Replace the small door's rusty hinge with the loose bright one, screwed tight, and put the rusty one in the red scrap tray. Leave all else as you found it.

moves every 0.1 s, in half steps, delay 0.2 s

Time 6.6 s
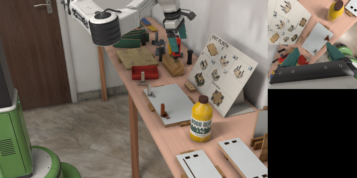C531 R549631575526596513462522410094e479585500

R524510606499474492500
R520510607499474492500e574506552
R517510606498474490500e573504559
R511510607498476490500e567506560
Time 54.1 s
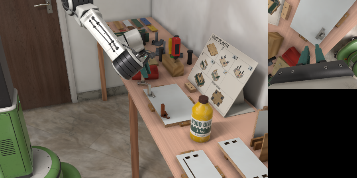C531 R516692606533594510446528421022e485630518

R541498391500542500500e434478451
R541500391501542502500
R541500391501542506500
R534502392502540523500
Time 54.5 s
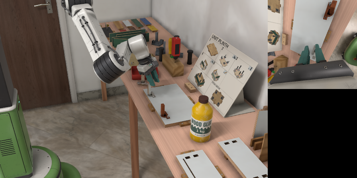C531 R525692582533594500423527442022e471625507

R532504396504536538500
R529510399507532541500
R528514406508528538500
R522524427506518524500
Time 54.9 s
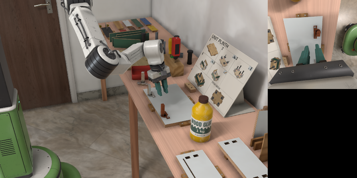C531 R531693562511599498408510463022e468615502

R517536451502510510500
R508552474501504502500
R503560492
R498562501
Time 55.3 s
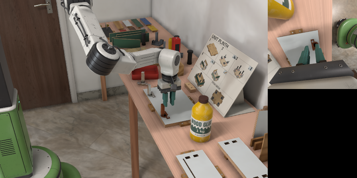C531 R535701550500600501404500472022e469615502

R498556501
R500542500
R500528500
R500514500
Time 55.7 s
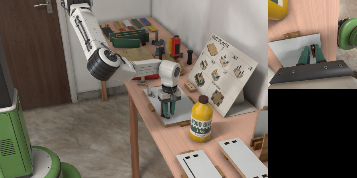C531 R535713550500600500404500472022e469622505

R500504500
hold
hold
R498498501500500500477
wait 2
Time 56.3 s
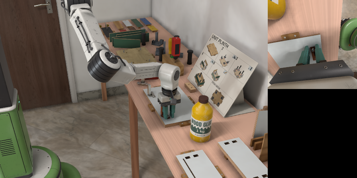C531 R535715550501600500404501472022e469623505

hold
hold
hold
hold
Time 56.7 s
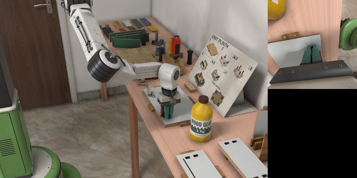C531 R535715550500600500404501472008e469623505

hold
R500486500
R500468500
R502454499
R500446500
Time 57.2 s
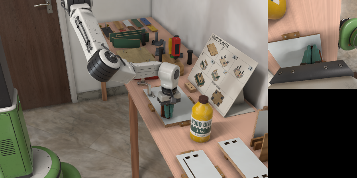C531 R535711550501600500404501472007e469621504

R498442501
R499440507
R495444527500494500500
R488450551500488500500
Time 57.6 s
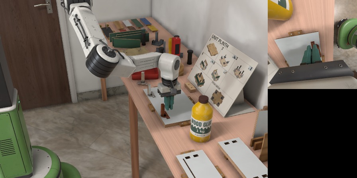C531 R535698552501600500404501471007e469615502

R480462577500480500500
R476476597501472502500
R474486606499466503500
R474494608500464500500
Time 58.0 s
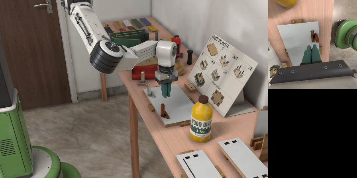C531 R531691566501600500409501458007e475613503

R474498608500462500500
R472498607500458500500
R472498607500458500500
R474498606500458500500
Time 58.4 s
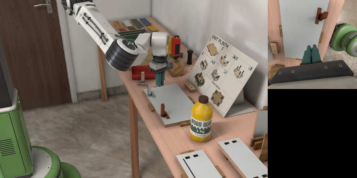C531 R525690593500600500428500431007e490615513

R474500608501458502500
R474500608501458502500
R474502606502462499500
R473506605502464499500
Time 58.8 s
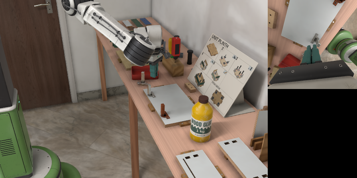C531 R520690613500600500450499414007e505618530

R476516597500468500500
R479526584500476500500
R485528555502484499500
R495526527502490499500
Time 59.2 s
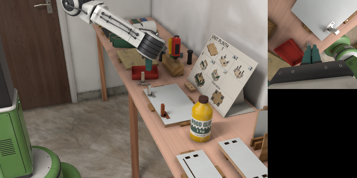C531 R514693634500600499471499404007e515622550

R500516509
R499506503
hold
hold
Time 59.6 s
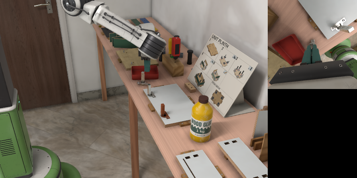C531 R513697638500600500476500403007e515624553

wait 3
R500510500
R499522498
R497538499
R500548500
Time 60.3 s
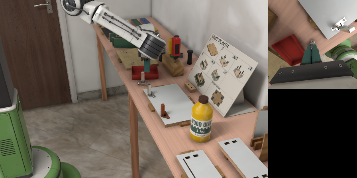C531 R513699638500600500475500403007e515625553

R498554501
R500552500
R500542500500500500500
R500528500
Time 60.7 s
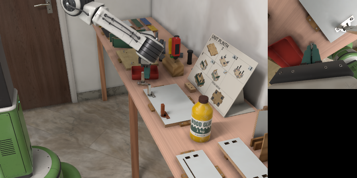C531 R513712638500600500476500403007e512630555

R500514500
hold
hold
hold
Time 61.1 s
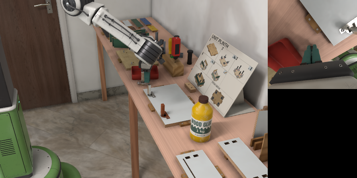C531 R513715638500600500476500403007e512632555

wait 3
R500500500
R500504500
R498508501
R498512501
hold
hold
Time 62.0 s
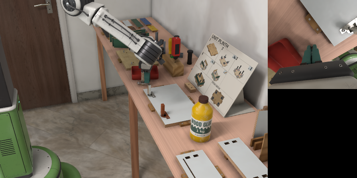C531 R513716638500600500476500403007e511633556

hold
R499502498
R499506498500500500512
hold
hold
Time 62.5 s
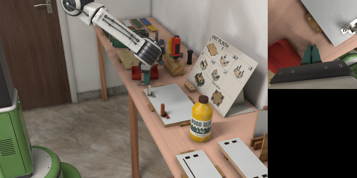C531 R513717638500600500476500403007e511633556

hold
hold
hold
hold
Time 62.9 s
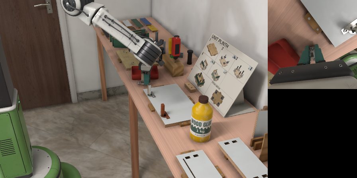C531 R513717638500600500476500403019e511633556

hold
R500484500
R500468500
R500450500
R500438500
R500432500
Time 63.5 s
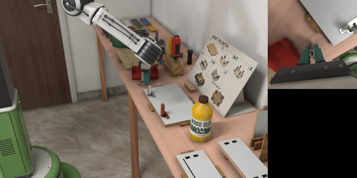C531 R513713638500600500476500403019e512631555

R500434496500498500516
R505440478501496497500
R511446456505494491500
R521458429511490475500
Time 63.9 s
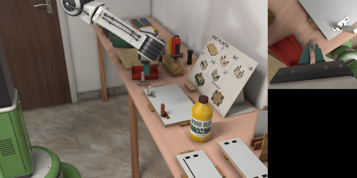C531 R513699637501600501476501403019e515624551

R527472409515484460500
R527482400510480458500
R525488396499480463500
R523496391489480476500
